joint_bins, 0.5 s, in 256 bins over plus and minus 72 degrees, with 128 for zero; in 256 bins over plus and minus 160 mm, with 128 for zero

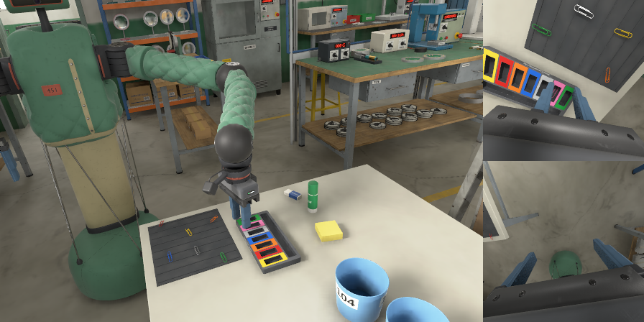R joints 95 39 -84 97 94 -98 58, 816 -156 228, 0 0 -100, 0 -100 0, 110. L joints 83 40 -85 67 85 -87 -55, 978 358 36, 0 -1 -100, -99 -13 0, 36. Torso joints 582. Camera 1589 117 539, -82 34 -46, 42 90 -8

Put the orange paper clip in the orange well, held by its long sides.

128 128 128 128 128 128 128 255 127 135 128 150 127 127 224 84 127
